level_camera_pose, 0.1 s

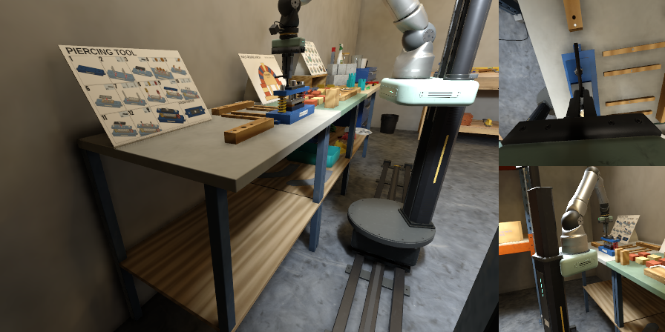R 140 34 973, 0 100 1, -81 0 58, 6. Base. Camera 1020, -1 38 93, 100 3 0
R535508493500600501419500558006 B500500500

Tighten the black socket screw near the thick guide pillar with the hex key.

R538503498500600500417500556005
